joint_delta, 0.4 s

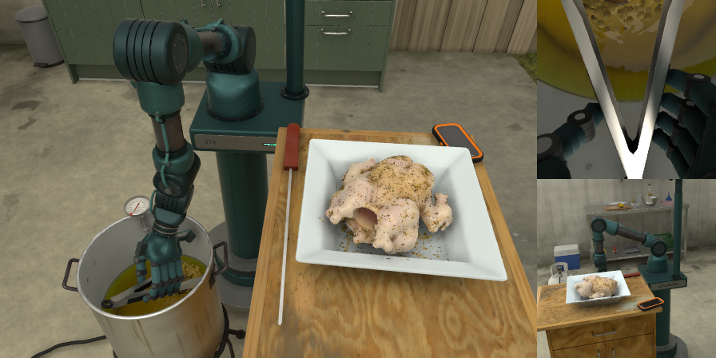R joints 6 60 126 17 -34 -56, 538 -144 613, 44 -29 -85, 56 83 0, 50, tips 0 -31 144, 35 41 147, 12 39 146, -12 36 147, -35 33 147. Camera 1135 250 1534, -73 -10 -67, -11 99 -3

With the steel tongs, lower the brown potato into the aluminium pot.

R502448520493530488486t500502499i500500499m500498500r500498500l500499500
